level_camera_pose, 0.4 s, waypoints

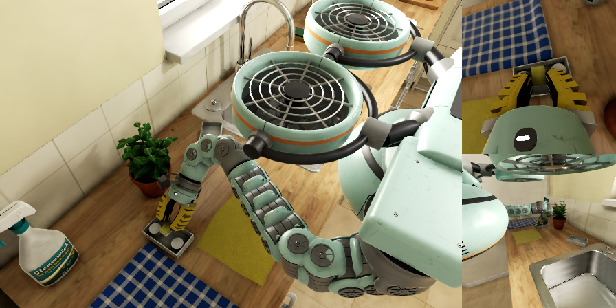R -150 757 425, -42 66 -62, -81 5 59, 22. Camera 1725, 1 76 65, 100 -1 0
R462689356458566438419505559022

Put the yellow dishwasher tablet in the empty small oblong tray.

R466685360443541429433527569018
